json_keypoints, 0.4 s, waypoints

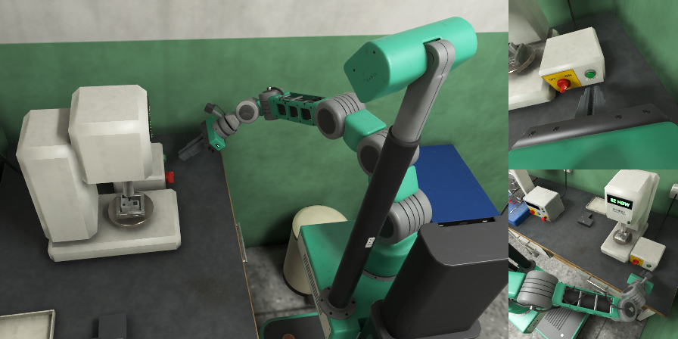R 540 470 71, 1 76 -65, 100 -1 0, 7. Camera -592 547 1163, 68 -19 -71, -18 -98 8
{"arm": {"points": [539.6, 378.3, 149.2, 527.1, 469.8, 71.4, 553.7, 469.7, 71.5]}}

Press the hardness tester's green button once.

{"arm": {"points": [540.1, 335.9, 187.8, 500.0, 425.1, 107.6, 580.1, 424.9, 107.3]}}
